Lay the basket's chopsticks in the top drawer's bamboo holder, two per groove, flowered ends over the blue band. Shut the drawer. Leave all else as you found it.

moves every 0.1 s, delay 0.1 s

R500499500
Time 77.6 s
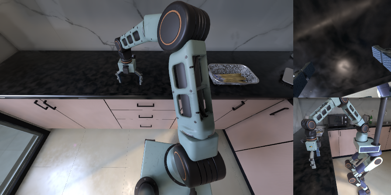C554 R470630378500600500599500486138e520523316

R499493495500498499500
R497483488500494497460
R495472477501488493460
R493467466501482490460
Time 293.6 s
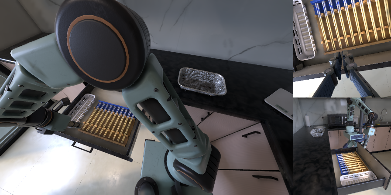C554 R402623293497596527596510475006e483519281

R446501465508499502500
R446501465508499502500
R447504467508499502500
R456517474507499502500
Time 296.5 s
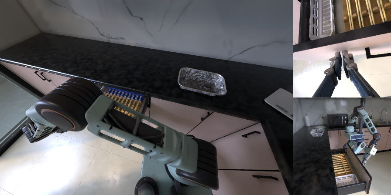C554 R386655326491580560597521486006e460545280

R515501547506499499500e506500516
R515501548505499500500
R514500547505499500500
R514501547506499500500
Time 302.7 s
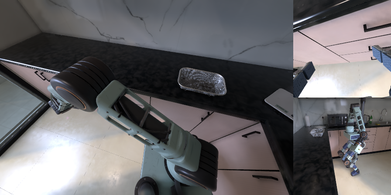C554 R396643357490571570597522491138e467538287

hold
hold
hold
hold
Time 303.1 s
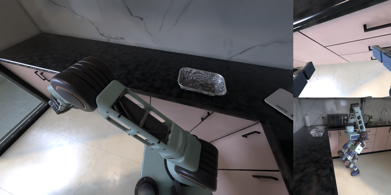C554 R396643357490571570597522491138e467538287

done
